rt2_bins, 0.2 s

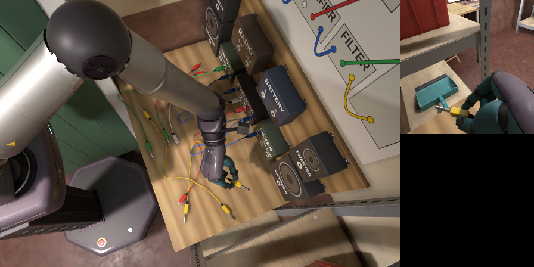R 551 -196 166, 42 -51 -75, -78 -62 -1, 1, tips 16 35 124, 16 58 126, 6 45 63, -10 43 56, -22 41 51. Base. Camera 404 -233 892, 15 27 -95, 92 -38 4

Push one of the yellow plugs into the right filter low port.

0 135 133 129 126 127 157 255 128 128 128 128 128 128 128 128 128 128 128 128 128 128 128 128 128 128
